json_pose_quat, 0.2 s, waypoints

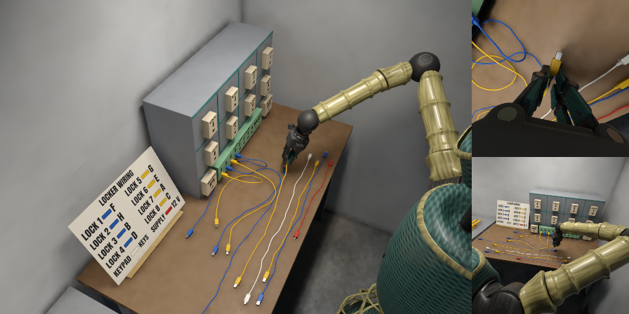R 690 -307 92, 25 8 -96, -80 -54 -25, 14. Base. Camera 295 818 1265, 36 -61 -71, -86 -51 0
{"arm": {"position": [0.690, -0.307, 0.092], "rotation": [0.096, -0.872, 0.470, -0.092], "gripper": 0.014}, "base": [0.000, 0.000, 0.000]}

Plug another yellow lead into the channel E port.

{"arm": {"position": [0.717, -0.307, 0.097], "rotation": [0.191, -0.906, 0.361, -0.113], "gripper": 0.000}}
